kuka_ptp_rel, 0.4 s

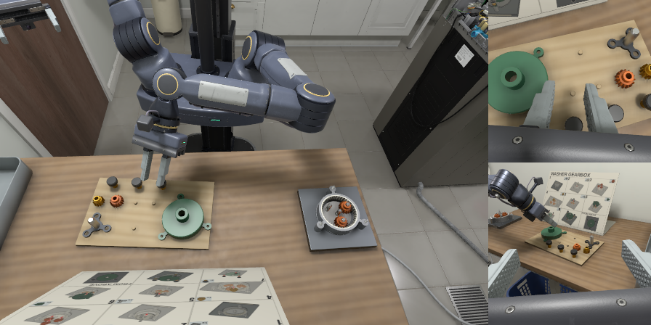R joints -10 -36 -69 113 37 86 66, 230 -392 1132, 74 66 -12, 67 -75 4, 110. L joints 15 71 82 106 67 -84 72, 522 -29 973, 63 -17 -76, -26 -97 0, 31. Torso joints 479. Base. Camera 842 196 1543, -57 -2 -82, -10 99 5

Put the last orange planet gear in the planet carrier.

R: PTP_REL {A1 0.08, A2 0.00, A3 0.11, A4 0.01, A5 0.02, A6 0.01, A7 0.04}
L: PTP_REL {A1 -9.65, A2 5.90, A3 -4.09, A4 -9.26, A5 -2.62, A6 5.46, A7 -6.01}
